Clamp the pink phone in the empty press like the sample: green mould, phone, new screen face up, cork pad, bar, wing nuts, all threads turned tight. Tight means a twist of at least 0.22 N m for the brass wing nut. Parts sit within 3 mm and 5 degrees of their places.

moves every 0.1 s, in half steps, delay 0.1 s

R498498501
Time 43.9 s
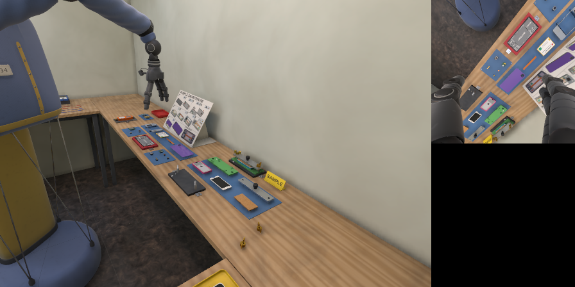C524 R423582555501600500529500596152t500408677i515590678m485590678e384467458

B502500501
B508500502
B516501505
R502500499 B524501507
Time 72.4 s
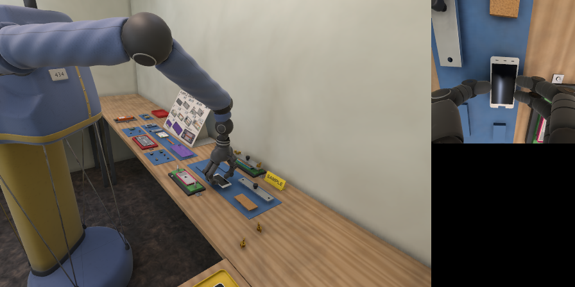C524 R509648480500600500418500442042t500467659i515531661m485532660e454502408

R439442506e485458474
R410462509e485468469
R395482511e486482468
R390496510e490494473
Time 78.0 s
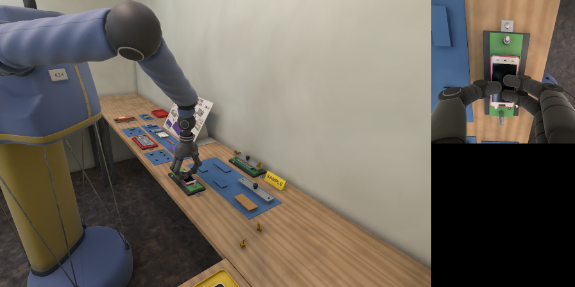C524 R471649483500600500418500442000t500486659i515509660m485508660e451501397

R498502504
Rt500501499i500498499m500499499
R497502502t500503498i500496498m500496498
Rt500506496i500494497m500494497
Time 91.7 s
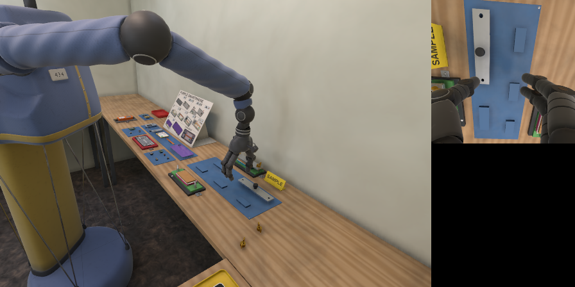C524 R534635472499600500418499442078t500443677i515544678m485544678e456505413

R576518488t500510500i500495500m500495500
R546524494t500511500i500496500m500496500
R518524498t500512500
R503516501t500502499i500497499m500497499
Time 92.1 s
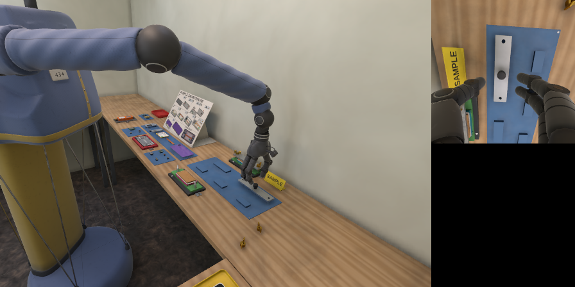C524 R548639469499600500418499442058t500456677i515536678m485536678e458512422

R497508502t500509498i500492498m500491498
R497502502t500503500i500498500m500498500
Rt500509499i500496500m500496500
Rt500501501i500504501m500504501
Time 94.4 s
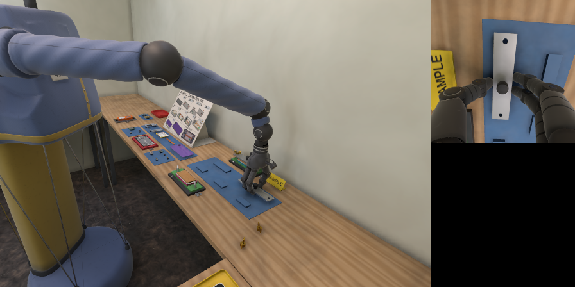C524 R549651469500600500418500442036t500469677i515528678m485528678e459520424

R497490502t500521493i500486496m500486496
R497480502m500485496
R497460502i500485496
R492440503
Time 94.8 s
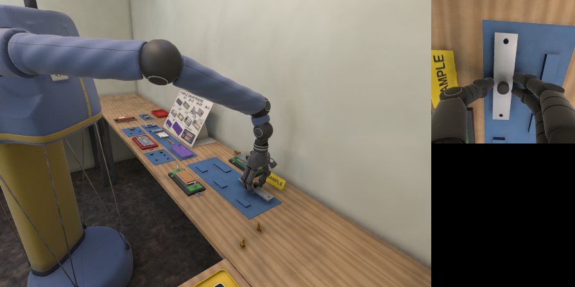C524 R549648469500600499418500442034t500471676i515528678m485528678e459517422

R469432508
R437438513e488448456
R410460516e484460443
R396480520e483476442
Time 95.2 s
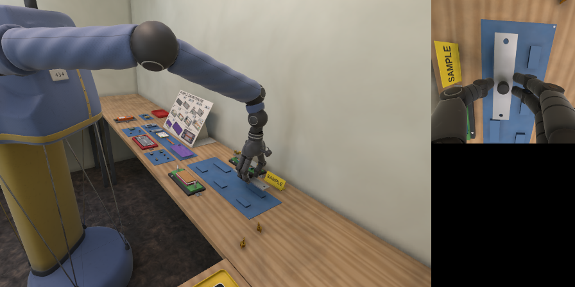C524 R537636471501600499418501442034t500471676i515528678m485528678e456506412

R388496523e485488448
R386502522501500504500e484494450
R386500522e486498457
R387500521e486498461
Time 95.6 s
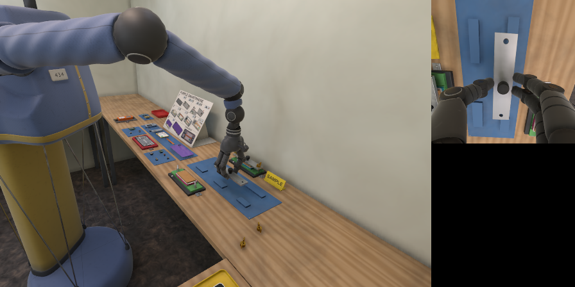C524 R514636475501600499418500442034t500471676i515528678m485528678e452502400

R388498523
R388500523
R387500524
R388500523
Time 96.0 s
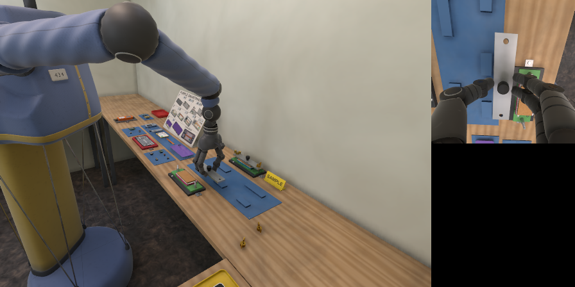C524 R491636479501600500418501442034t500471676i515528678m485528678e449502392

R399500521e495502489
R413502516
R437504513
R463506510
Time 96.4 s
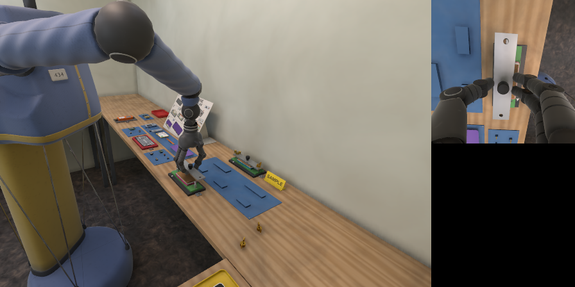C524 R473636482501600500418501442034t500471676i515528678m485528678e448502390

R483508507
R491508504
R495506503
hold
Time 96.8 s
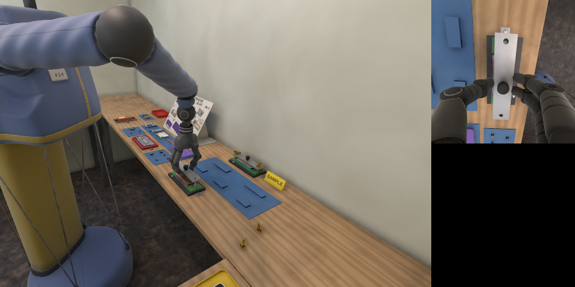C524 R470638483500600500418500442034t500471676i515528678m485528678e449503390

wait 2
R501500502
R501506502
R499516503
R499522503
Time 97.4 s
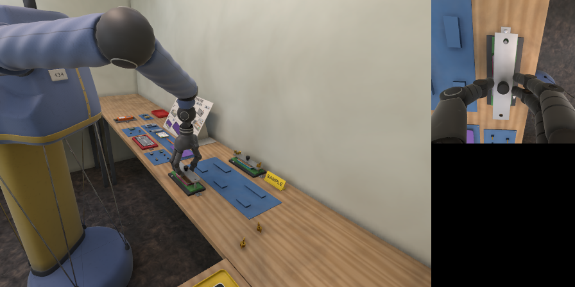C524 R471640483500600500418500442034t500471676i515528678m485528678e449505390

R498518501
R498510501
hold
hold
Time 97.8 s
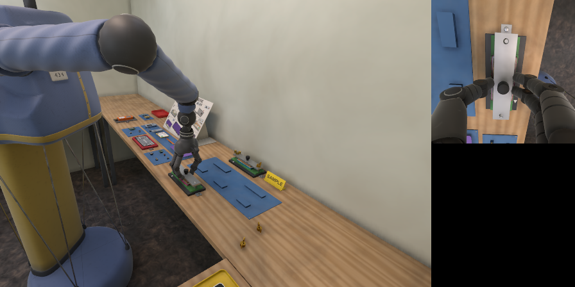C524 R471644483500600500418500442034t500471676i515528678m485528678e449508391

hold
R498498501t500509498i500492498m500492498
Rt500501500i500499500m500499500
Rt500499500i500501500m500501500
Rt500498500i500503500m500503500
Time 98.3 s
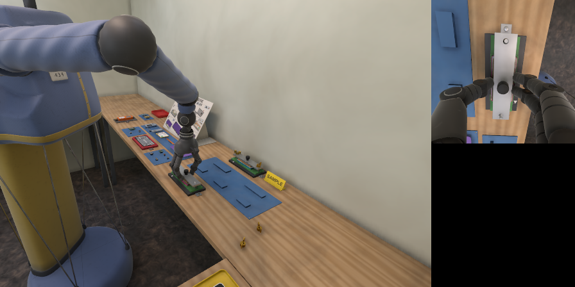C524 R471644483500600500418500442037t500469677i515529678m485529678e449508391

Rt500497500i500504500m500504500
Rt500495500i500505500m500505500
hold
hold
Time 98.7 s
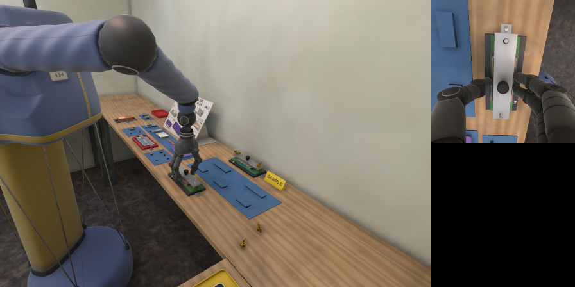C524 R471644483500600500418500442047t500464677i515534678m485534678e449508391

hold
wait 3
R498476504t500509500i500491500m500491500
R500452500t500513500i500487500m500487500
R516434487500504500500t500513500i500487500m500487500e486452483
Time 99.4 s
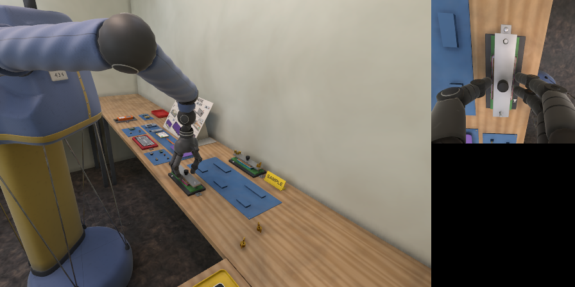C524 R471639482500600500418500442034t500471677i515528678m485528679e449505390

R532432469498508501500t500504499i500496499m500496499
R553452449498512501500t500511496i500491497m500491497
R567480435500514500500t500504499i500497499m500497499
R574496427500516500500t500508498i500494499m500494499
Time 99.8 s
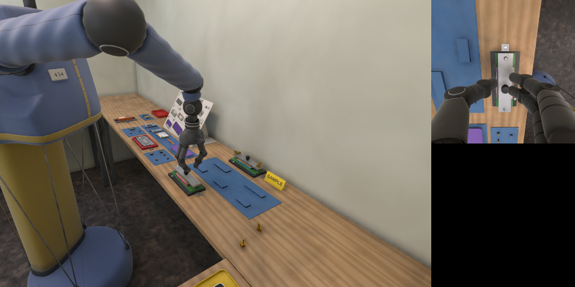C524 R481630473500600500414500449014t500482675i515518677m485518677e445498383

R574498427500516500500t500509497i500493498m500492498
R574496430499516498500t500496502i500502501m500502501
R574496430499516498500e490502480
R573496429499516498500
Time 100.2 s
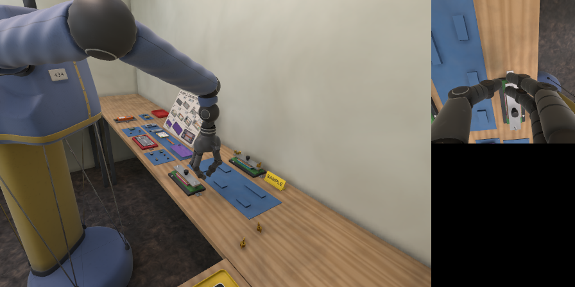C524 R498630457499600500409499459014t500482676i515518677m485517677e442499377

R573496429499516498500
R573496429499516498500
R574496427499516498500
R574496430499516498500
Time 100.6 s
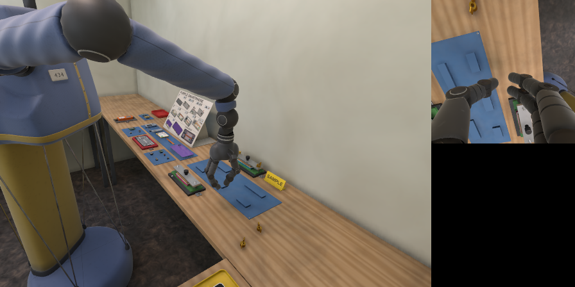C524 R513630441499600500405499470018t500479677i515519678m485519678e441500375

R574496430499516498500e507514507
R571496430499516498500e509510513
R571498430498516497500
R572502431498516497500
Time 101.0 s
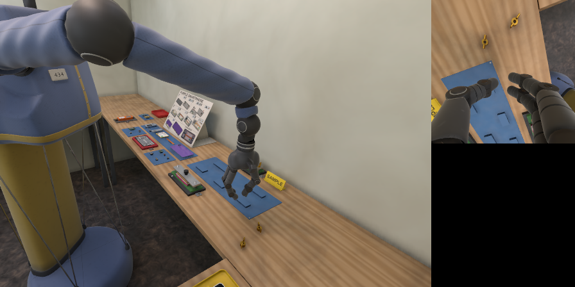C524 R529630426499600500402499482018t500479677i515519678m485520678e442502377

R570508432499516498500
R558528443499514498500
R544546457498510497500
R525546479
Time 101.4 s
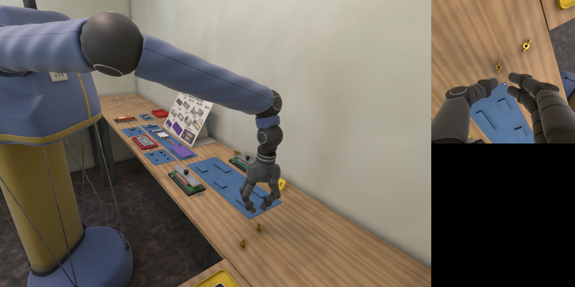C524 R542637414499600500400499492018t500479677i515519678m485520678e446509382

R509534492
R498522501499500498500
R497512502
hold
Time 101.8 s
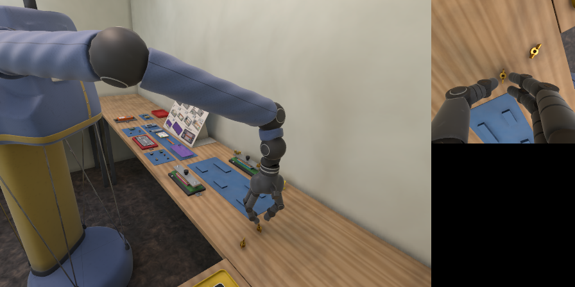C524 R544642412500600500400500492018t500479677i515519678m485520678e447514383

hold
R498498504
hold
R497500502
R497512499
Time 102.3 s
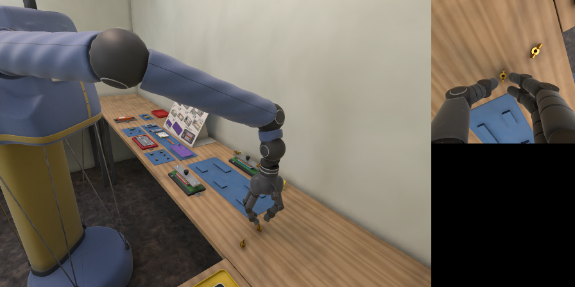C524 R544643412500600500400500492018t500479677i515519678m485520678e447514383

R497524499
R498530501
R498524501
R497518502
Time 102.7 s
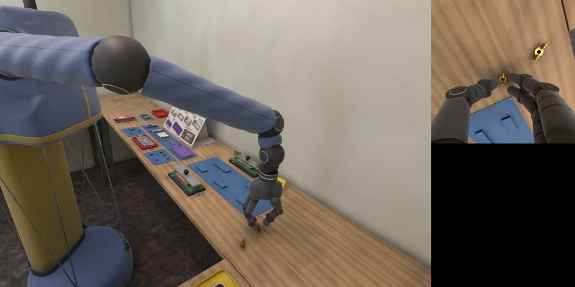C524 R544649412500600500400500492018t500479677i515519678m485520678e447518384

R497510502
R497504502
hold
hold
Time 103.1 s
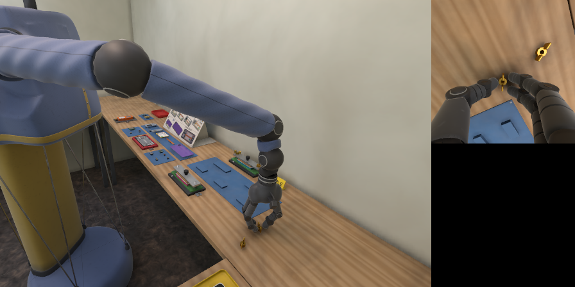C524 R544651412500600500400500492018t500479677i515519678m485520678e447519384

hold
R498496504t500505500i500496500m500496500
hold
Rt500505500i500496500m500496500
Rt500505500i500496500m500496500
Rt500505500i500496500m500496500
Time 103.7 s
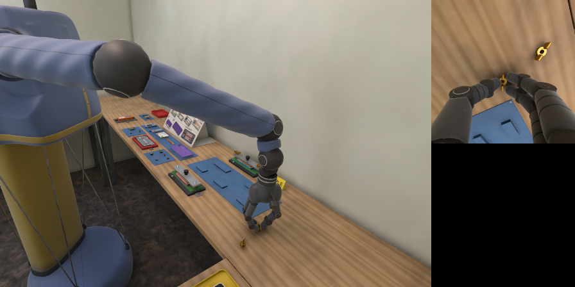C524 R544651412500600500400500492008t500485677i515515678m485515678e447519384

Rt500505500i500496500m500496500
Rt500505500i500496500m500496500
Rt500504500i500496500m500495500
Rt500503498i500498499m500498499
